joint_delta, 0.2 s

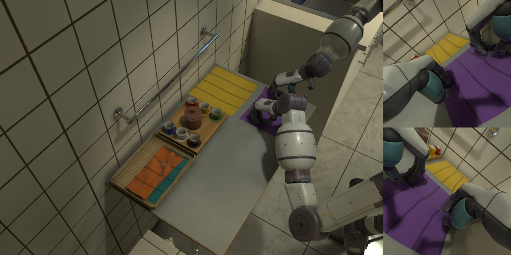R joints 103 70 -106 133 -154 65 -95, 562 -264 19, 0 -1 -100, 100 -5 0, 10, tips 23 47 150, 30 77 153, 6 78 153. L joints 60 21 -55 118 18 -87 40, 606 -91 19, 1 -1 -100, -91 41 -1, 10, tips 22 -46 150, 30 -77 153, 6 -76 153. Torso joints 444. Base. Camera 507 987 1278, 24 -58 -78, -94 -35 -2

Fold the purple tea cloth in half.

R499499499497502499498495t500502499i500496499m500498499 L500499498495501499499494t500498500i499507499m500503500 B500500500
